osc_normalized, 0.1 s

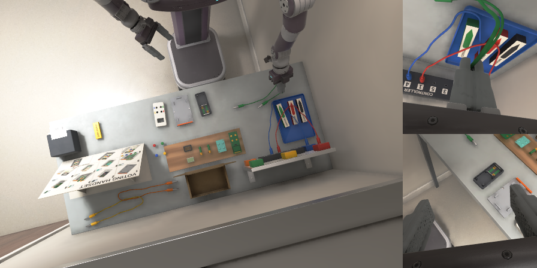R 264 -195 288, 53 57 -63, 82 -52 23, 94. L 531 284 139, 57 10 -82, -18 98 -1, 2. Base. Camera 746 -168 1396, -8 3 -100, 24 97 1

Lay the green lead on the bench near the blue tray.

[0.000, 0.000, 0.000, 0.000, 0.000, 0.000, -1.00, -0.019, 0.096, -0.092, 0.000, 0.000, 0.000, 0.99, 0.000, 0.000, 0.000]
